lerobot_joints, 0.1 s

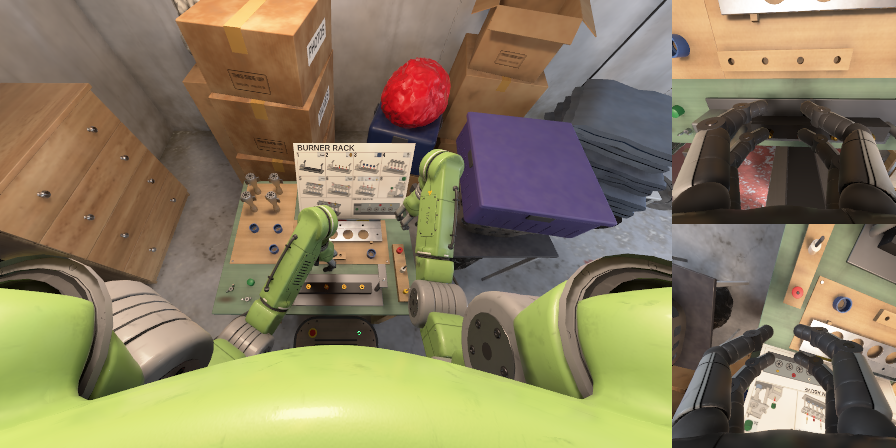R joints 7 -21 65 69 117 151 0, 455 -247 154, 0 0 -100, -35 94 0, 22, tips 19 -19 146, 18 19 147, -18 19 147, -18 -19 146. L joints -31 -28 45 94 109 159 -132, 327 59 98, -6 7 -100, -5 -100 -6, 36, tips 19 26 147, 18 -26 146, -18 -26 147, -18 25 147. Torso joints 787. Base. Head 0 62. Camera 96 -1 809, 47 0 -88, 0 -100 0
{"right_j1.pos": 7.5, "right_j2.pos": -20.8, "right_j3.pos": 65.4, "right_j4.pos": 69.2, "right_j5.pos": 117.2, "right_j6.pos": 151.1, "right_j7.pos": -0.4, "right_grip.pos": 17, "right_thumb_x.pos": 18.7, "right_thumb_y.pos": -18.8, "right_thumb_z.pos": 146.2, "right_index_x.pos": 18.4, "right_index_y.pos": 18.8, "right_index_z.pos": 146.7, "right_middle_x.pos": -18.4, "right_middle_y.pos": 19.3, "right_middle_z.pos": 146.7, "right_ring_x.pos": -18.4, "right_ring_y.pos": -19.2, "right_ring_z.pos": 146.3, "left_j1.pos": -30.7, "left_j2.pos": -27.7, "left_j3.pos": 45.3, "left_j4.pos": 94.1, "left_j5.pos": 109.0, "left_j6.pos": 158.7, "left_j7.pos": -132.1, "left_grip.pos": 28, "left_thumb_x.pos": 18.5, "left_thumb_y.pos": 25.8, "left_thumb_z.pos": 146.8, "left_index_x.pos": 18.4, "left_index_y.pos": -26.0, "left_index_z.pos": 146.5, "left_middle_x.pos": -18.4, "left_middle_y.pos": -25.7, "left_middle_z.pos": 146.7, "left_ring_x.pos": -18.4, "left_ring_y.pos": 25.4, "left_ring_z.pos": 146.7, "t1.pos": 787.2, "forward.pos": 0.0, "left.pos": 0.0, "turn_left.pos": 0.0, "pan.pos": -0.1, "tilt.pos": 62.0}

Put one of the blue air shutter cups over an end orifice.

{"right_j1.pos": 7.5, "right_j2.pos": -20.9, "right_j3.pos": 65.5, "right_j4.pos": 69.2, "right_j5.pos": 117.2, "right_j6.pos": 151.1, "right_j7.pos": -0.5, "right_grip.pos": 17, "right_thumb_x.pos": 18.7, "right_thumb_y.pos": -18.0, "right_thumb_z.pos": 145.9, "right_index_x.pos": 18.4, "right_index_y.pos": 19.1, "right_index_z.pos": 146.8, "right_middle_x.pos": -18.4, "right_middle_y.pos": 19.8, "right_middle_z.pos": 146.4, "right_ring_x.pos": -18.4, "right_ring_y.pos": -19.1, "right_ring_z.pos": 146.3, "left_j1.pos": -26.5, "left_j2.pos": -18.2, "left_j3.pos": 36.5, "left_j4.pos": 94.4, "left_j5.pos": 108.6, "left_j6.pos": 158.6, "left_j7.pos": -111.9, "left_grip.pos": 29, "left_thumb_x.pos": 18.6, "left_thumb_y.pos": 26.2, "left_thumb_z.pos": 146.4, "left_index_x.pos": 18.4, "left_index_y.pos": -26.1, "left_index_z.pos": 146.4, "left_middle_x.pos": -18.4, "left_middle_y.pos": -24.8, "left_middle_z.pos": 146.2, "left_ring_x.pos": -18.4, "left_ring_y.pos": 24.9, "left_ring_z.pos": 146.2, "t1.pos": 787.2, "forward.pos": 0.0, "left.pos": -0.1, "turn_left.pos": 0.0, "pan.pos": -0.1, "tilt.pos": 62.0}
